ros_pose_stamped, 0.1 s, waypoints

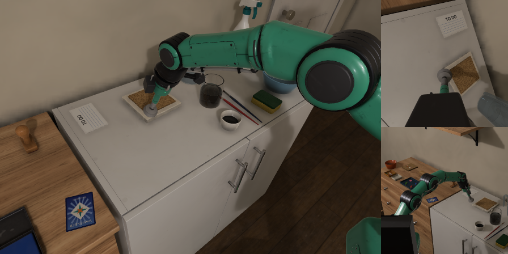R 603 -425 914, 29 -29 -91, 36 -85 38, 40. Camera 474 158 1431, 0 -72 -70, -99 -9 9
pose: {position: {x: 0.6027, y: -0.4246, z: 0.9139}, orientation: {x: 0.955, y: 0.210, z: 0.115, w: 0.175}}
gripper: {position: 0.0400}

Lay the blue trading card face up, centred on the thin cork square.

pose: {position: {x: 0.6307, y: -0.3212, z: 0.9100}, orientation: {x: 0.959, y: 0.211, z: 0.102, w: 0.157}}
